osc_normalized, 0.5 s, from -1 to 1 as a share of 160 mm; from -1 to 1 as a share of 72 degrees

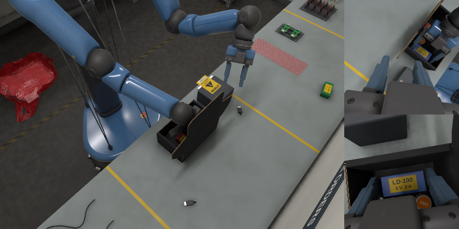R 575 132 835, -7 53 -85, 99 15 0, 87. L 610 251 1027, 33 -45 -83, -81 -59 0, 46. Base. Camera 949 -319 1774, -42 34 -84, 64 77 0

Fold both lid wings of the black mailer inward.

[-0.071, -0.225, 0.526, 0.008, -0.003, -0.045, -0.39, 0.090, -0.089, -0.164, 0.002, -0.001, -0.245, 0.03, 0.000, 0.000, 0.000]
